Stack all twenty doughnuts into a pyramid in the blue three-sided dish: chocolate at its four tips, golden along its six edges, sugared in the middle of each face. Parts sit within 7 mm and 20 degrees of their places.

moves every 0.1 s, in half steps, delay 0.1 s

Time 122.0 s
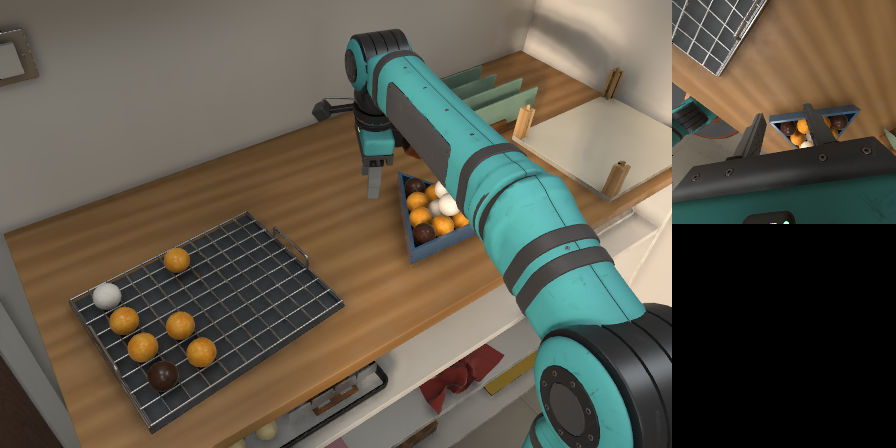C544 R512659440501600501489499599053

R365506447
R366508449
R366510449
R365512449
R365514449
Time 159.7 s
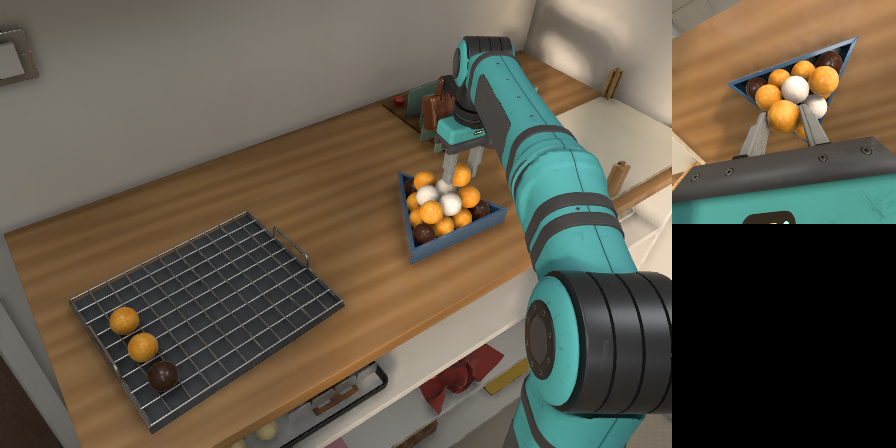C544 R561671460500600500410500456042

hold
R499502498
R499498498500500500510
hold
hold
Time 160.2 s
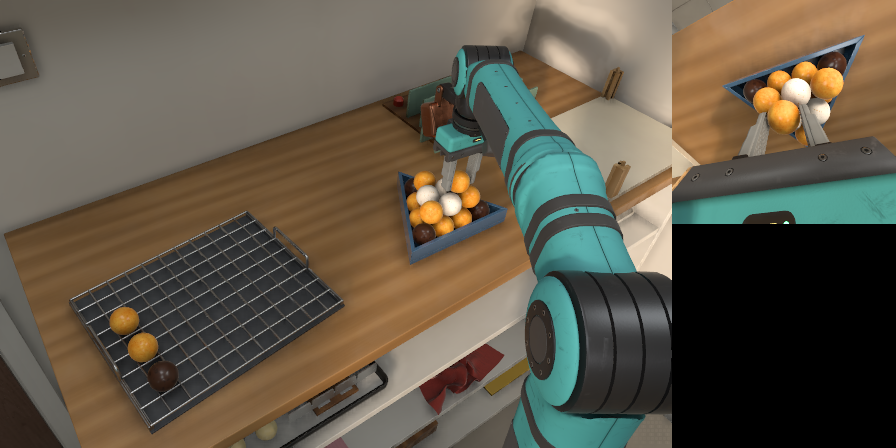C544 R561673460500600500410500456052

hold
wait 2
R498492496
R495472496
R487448489
R465424476
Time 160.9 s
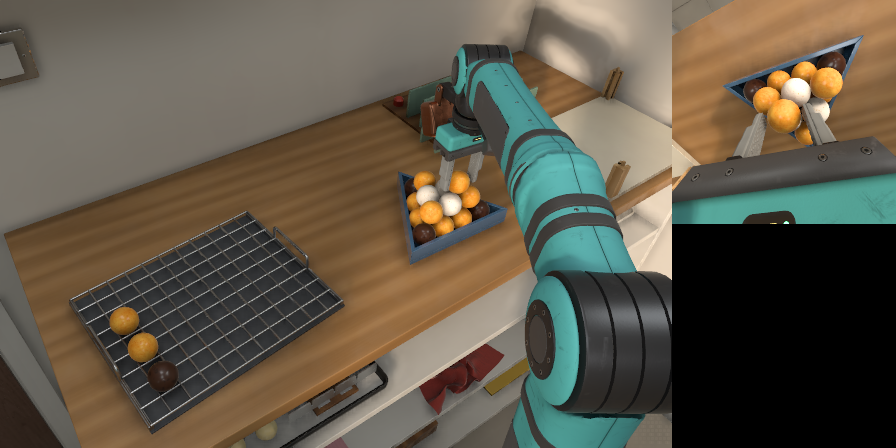C544 R561671460500600500410500456052

R440414459
R414420444
R398436432
R388456426
R383470424
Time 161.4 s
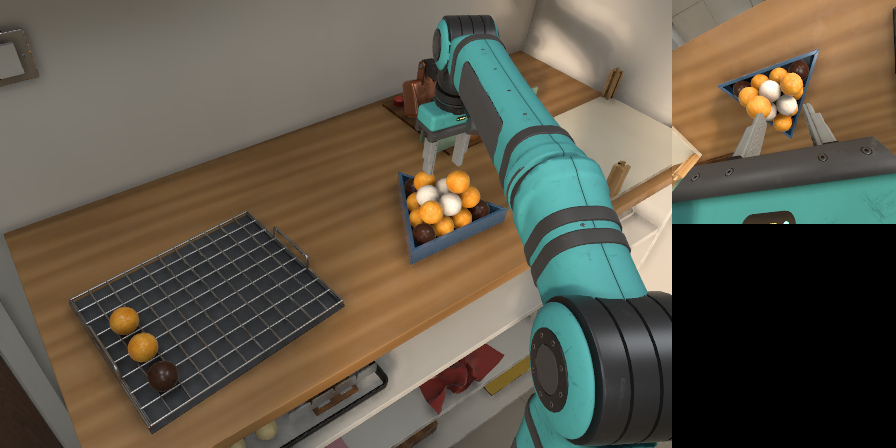C544 R546656451500600500410501456052

R379482421
R377490422
R378498420
R379504421
R378508420
